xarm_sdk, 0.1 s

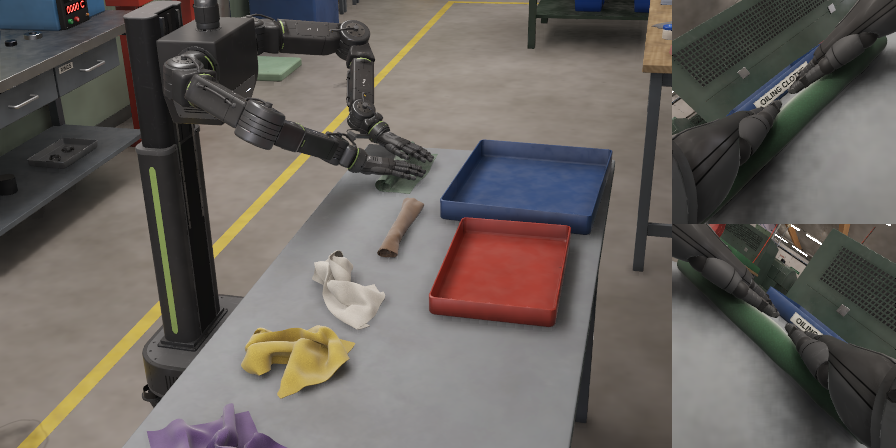R 555 -51 798, 30 23 -93, 90 26 35, 25, tips 47 87 63, 23 121 81, 3 129 86, -15 122 82, -34 103 72. L 555 56 798, 30 -23 -93, -90 27 -36, 24, tips 46 -87 63, 22 -121 82, 3 -128 85, -15 -122 81, -34 -103 72. Base. Camera 1131 -2222 1757, -29 86 -43, 95 30 -5
right.set_servo_cartesian([554.8, -51.3, 798.0, 159.2, -7.2, 108.6])
right.set_gripper_position(267)
right.move_thumb(47.5, 87.0, 62.5)
right.move_index(22.5, 121.1, 81.1)
right.move_middle(3.5, 128.8, 85.6)
right.move_ring(-15.1, 121.7, 81.7)
right.move_little(-33.8, 103.5, 71.5)
left.set_servo_cartesian([555.1, 56.0, 797.8, -159.0, -7.2, -109.5])
left.set_gripper_position(258)
left.move_thumb(45.9, -87.3, 62.6)
left.move_index(22.0, -120.6, 81.6)
left.move_middle(3.2, -128.3, 85.4)
left.move_ring(-15.2, -122.0, 81.4)
left.move_little(-33.6, -103.0, 71.8)
base.move(0.0, 0.0, 0.0)

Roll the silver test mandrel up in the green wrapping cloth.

right.set_servo_cartesian([569.0, -52.1, 795.2, 159.3, -7.1, 108.5])
right.set_gripper_position(265)
right.move_thumb(46.1, 86.7, 64.2)
right.move_index(22.4, 120.2, 81.2)
right.move_middle(3.5, 128.7, 85.7)
right.move_ring(-15.0, 121.0, 82.4)
right.move_little(-33.8, 103.6, 71.7)
left.set_servo_cartesian([569.0, 56.1, 795.1, -159.2, -7.0, -109.4])
left.set_gripper_position(267)
left.move_thumb(44.7, -86.4, 64.8)
left.move_index(22.5, -120.1, 81.5)
left.move_middle(3.2, -128.6, 85.1)
left.move_ring(-15.3, -122.0, 81.5)
left.move_little(-33.7, -103.3, 71.3)
base.move(0.0, 0.1, 0.0)
